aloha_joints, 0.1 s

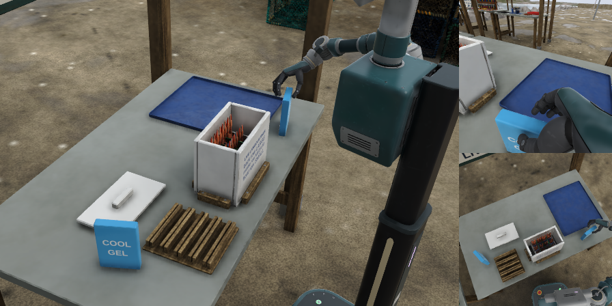R joints 63 66 -87 58 147 -61 -50, 531 -385 151, -23 50 -83, 90 44 1, 46, tips 25 25 124, 21 79 125, 4 92 125, -12 91 122, -28 99 105. Torso joints 732. Base. Camera -326 1082 1063, 50 -65 -58, -77 -63 4
[1.105, 1.155, -1.512, 1.004, 2.566, -1.068, -0.876, 0.48, 0.025, 0.025, 0.124, 0.021, 0.079, 0.125, 0.004, 0.092, 0.125, -0.012, 0.091, 0.122, -0.028, 0.099, 0.105, 0.732, 0.000, 0.000, 0.000]

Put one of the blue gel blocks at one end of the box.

[1.105, 1.156, -1.512, 1.004, 2.566, -1.068, -0.876, 0.35, 0.025, 0.033, 0.124, 0.022, 0.067, 0.124, 0.004, 0.092, 0.125, -0.012, 0.091, 0.122, -0.028, 0.099, 0.105, 0.732, 0.000, 0.000, 0.000]
